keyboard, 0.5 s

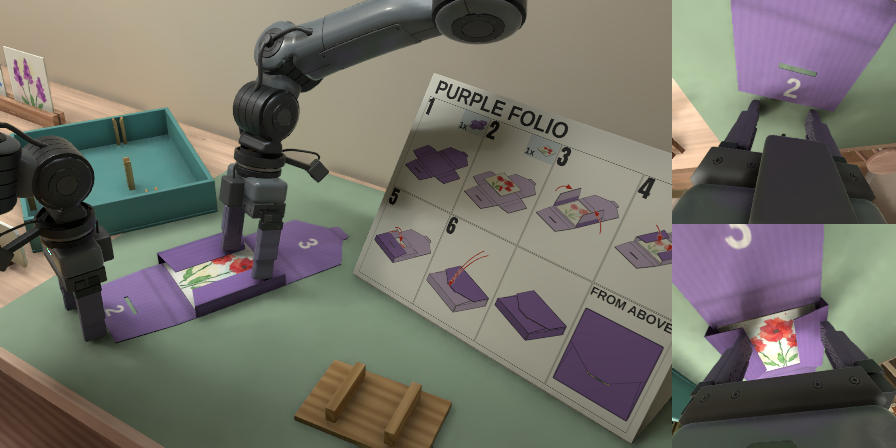R -126 583 815, -16 95 -25, 53 -13 -84, 94. L -326 600 707, -3 100 -2, 58 0 -82, 64. Base. Camera 1393, 0 54 84, 100 0 0

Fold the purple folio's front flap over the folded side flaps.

R> f1 L> d11 r5 w6 k2 l2
